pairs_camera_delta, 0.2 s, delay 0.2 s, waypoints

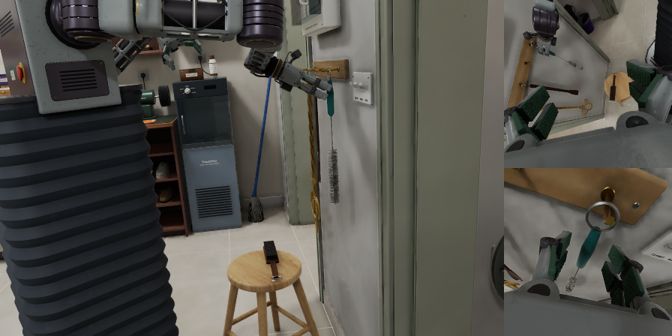R 228 -253 1314, 91 40 14, 5 23 -97, 62. L -239 -408 1491, 62 71 -34, -79 55 -28, 112. Camera 1210, -9 -96 -25

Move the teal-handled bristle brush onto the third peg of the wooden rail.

R: position x=+29 y=+12 z=+4 rotation rx=+0.2 ry=-0.6 rz=+0.2 | L: position x=+0 y=+0 z=+0 rotation rx=+0.0 ry=+0.0 rz=+0.0
